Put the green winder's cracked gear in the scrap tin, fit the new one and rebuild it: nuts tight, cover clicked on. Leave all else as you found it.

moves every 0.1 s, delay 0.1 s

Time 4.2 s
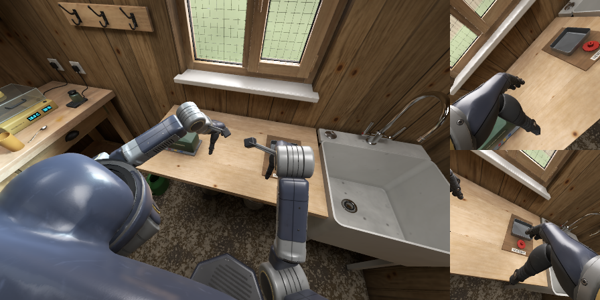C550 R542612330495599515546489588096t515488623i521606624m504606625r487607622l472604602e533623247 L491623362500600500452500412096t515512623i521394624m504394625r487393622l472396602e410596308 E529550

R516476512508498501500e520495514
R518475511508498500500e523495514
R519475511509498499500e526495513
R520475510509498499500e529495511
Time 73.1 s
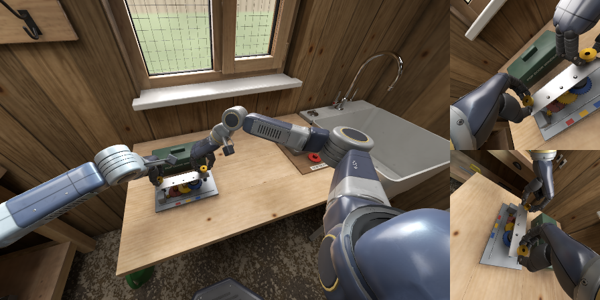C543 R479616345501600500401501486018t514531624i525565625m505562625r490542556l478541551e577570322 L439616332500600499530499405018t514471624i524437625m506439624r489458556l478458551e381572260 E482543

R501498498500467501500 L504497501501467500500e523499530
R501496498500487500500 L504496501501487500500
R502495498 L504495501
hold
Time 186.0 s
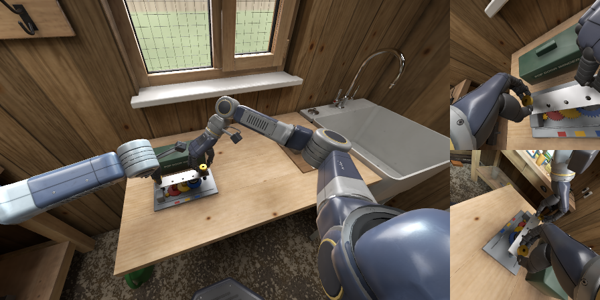C543 R478614345500600500407501462019t516530623i523564625m507564625r490540559l479540554e567573325 L439614331500600499550500413017t516470624i525436625m505438625r490460560l479461554e386561269 E482543

R500500500500545500500 L501500499500545499500e478501464
R500499500500542500500e511489496 L501500499500542499500t500477492r500499498l500499498e484497470
R500500500500540501500t501522492r499501499l500501499e508483498 L501500498500540499500
R501500500500539501500e501483501 L501500498500539499500
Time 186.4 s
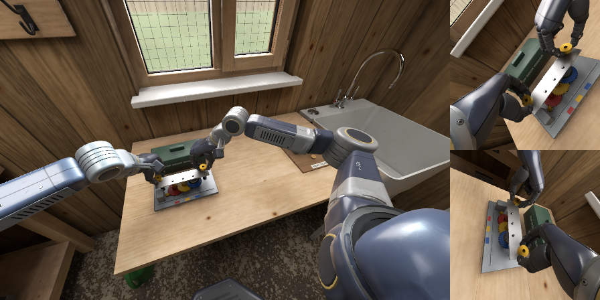C543 R478614345501600500404501528019t516529624i523563625m507564625r491541557l479541552e578569321 L439613331500600499485499401017t516469624i525436625m506437625r490459557l479460552e377560254 E482543

R501500500500538500500 L501500498500538499500r500499499l500499499
R500500500500538499500m499490496r500502499 L501500498500538499500
R500500500500540499500 L501500498500540500500
R501500501500544500500e466493513 L501500498500544500500r499499499l500499500
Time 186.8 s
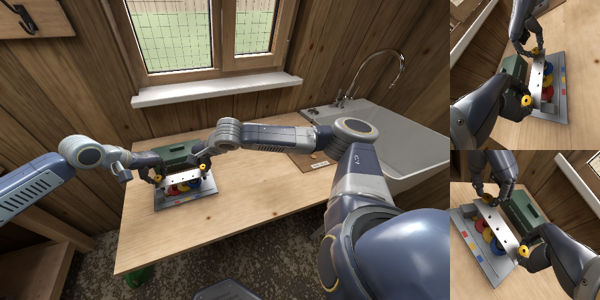C543 R478614344500600499436501576019t515529624i523563625m506564625r490542556l478541551e576563323 L439613331500600500432500426017t515469624i525436625m506437626r490458556l478459551e375566249 E482543

R501500501500547500500 L501500498499547500500
R501500501500551499500e449498513 L501500498499550500500
R501500501500545499500t501517495i499493498m500493497 L501500498499544500500t501483495i498510497m500510496
R501499500501513499500t501505499i500498500m500498500 L501499497499512500500t501495499i499503499m500503499
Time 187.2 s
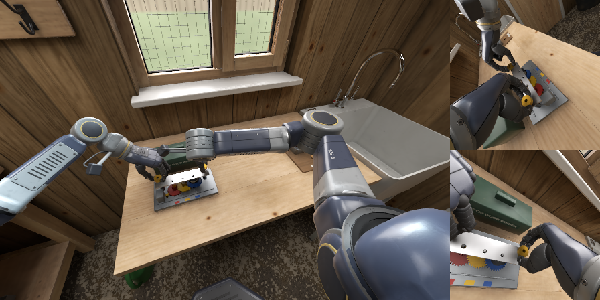C543 R478614345499600499502501600019t514529624i523562625m506563625r490543556l478541551e558561328 L439613331500600500401500489018t515470624i525437625m506437626r490458556l478458551e382572260 E482543

R502499500500479499500t501500500i500502500m500501500e521497497 L501499497500479500500t500501500i500499500m500499500
R502499500500459500500t501499500i500504500m500503500 L501499497500459501500t501502500i500497500m500498500
R501499499500452500500t500498500i500505500m500504500e547502488 L501499498499451500500t502502500i500496500m500497500e483493470
R501499500500453500500t499497499i500505500m500505500e541499487 L500498500500453500500t502503500i500495500m500496500r500500501l500501500
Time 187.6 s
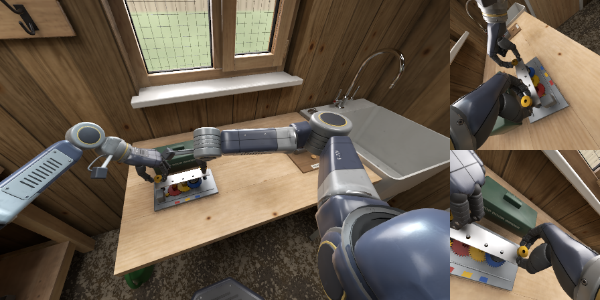C543 R478614345500600500477500597023t516526624i523564625m506564625r490543556l478541551e563562327 L439613331499600500406499465022t513472624i525435625m505434626r490458556l478458551e380573257 E482543

R501499500500456500500t500496500i500505500m500506500r500499502l500499504e533497488 L500498500501457500500t500506500i500494500m500493499r500501502l501502503
R501499499499459500500i500504500r500498506l500499503 L501499499501459500500t500505500i499496500m501494499r500502506l501503504e495483492
R500499499500460501500r500498504l500498506 L501499499500461500500m501497499r500501504l501501505
R500499500500461501500r500497504 L501500499500461499500
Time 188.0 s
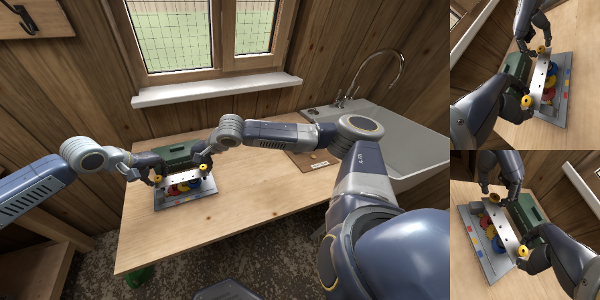C543 R478613345501600500417501556034t515522624i523571625m506571625r490541560l478540554e577561322 L439613331499600499456499410035t515477624i524428625m506427625r490459560l478461554e375565249 E482543

R501499500500461501500r500498503l501499504 L501500499500460500500m500501500r500500502l500500502
R500499499500459501500r500499503 L501499500500459500500l500500502
R500499500500458500500l501500502e477532506 L500499500501458500500r500500502
R500500500500455500500r500500502 L500500499500455500500r500500502l501500502e524494538
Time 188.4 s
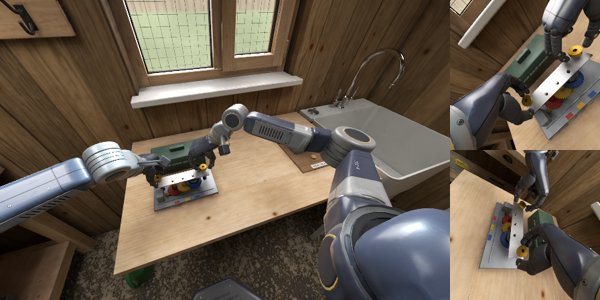C543 R478613345500600500400500498035t515522624i523571625m506572625r490539563l479539559e577569322 L439613331500600499515499401035t515478624i524428625m506428625r490459562l478461557e378561256 E482543

R500502498500453500500t500503500i500498500m500498500r500501502 L500500499500453500500t500497500i500503500m500503500r500501503l501500502
R500500499501462500500t500511500i500489500m500489500r500501502 L500500500500462500500t500489500i500512500m500511500
R500500499501475500500t500511500 L501500499500475500500t500488500i500512500m500512500
R501500498500487500500t500502500i500498500m500498500 L501500498499487500500t500495499i499503499m500502499
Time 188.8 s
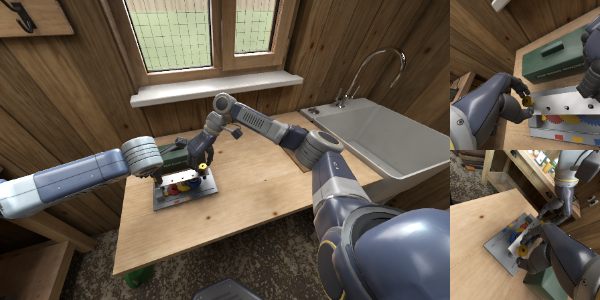C543 R478612345500600500417500444029t515525624i523569625m506569625r490540566l479539560e563575326 L439612331501600501566500425028t515475624i524432626m506431625r490460565l479461559e388559271 E482543

Rt501506498i499499499m500501499r500500499l500500499 Lt502488496i498504498m500504497r500499498l500500498
R501500499t502516494i499495497m500497497r500500497l500500497 Lt503479492i498509496m500508495r500500497
Rt503523492i499490497m499491496l501500497 L500500498500500501500t503477492i498512496m499510496l501500497
Rt502520493i499490497r500500497 Lt503478492i498514496m499511496r500500497
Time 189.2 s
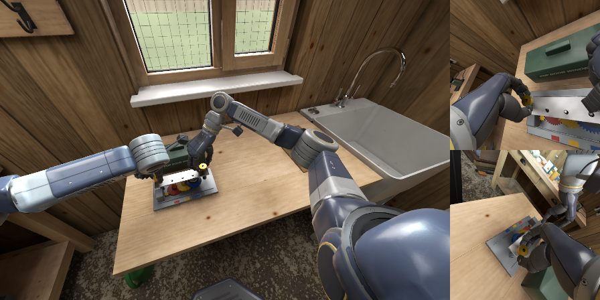C543 R478613345500600499424500435020t515530623i523566625m506566624r490540564l479539558e560575326 L439613331500600500574499433019t515469624i524435625m506435624r490460563l478461558e391560274 E482543

R500499498501503500500t502521493i498488497m500489496r500500497l501501497 L500499499500502500500r500500497l501499497e499495499
R500499499501521500500m500489496 L499499499500520500500e485496484
R500499499500541500500t502522492i498488496r500500497 L500500499500541500500t503478492r500500497l500500498e471499466
R500499499500548500500r500500497l500500498 L500500499500548499500t502477492i498512496l500500498
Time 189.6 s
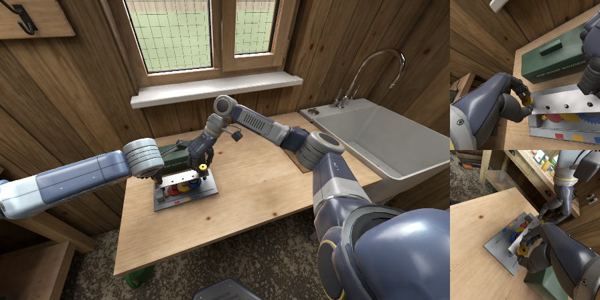C543 R478614345500600500411500454019t515531623i524565625m506564624r490540561l479540555e564576325 L439614331500600499558500418018t516469624i524436625m505437624r490460560l479460555e388560271 E482543

R499499499500548500500e529493490 L500499499500547499500e475504460
R499499500500545500500r500501497l500500498e513492495 L500500499501544500500r500499498l500499498e481496466
R500499500500542501500e512489496 L501500499501541500500
R500499500500541501500 L501499499500540499500
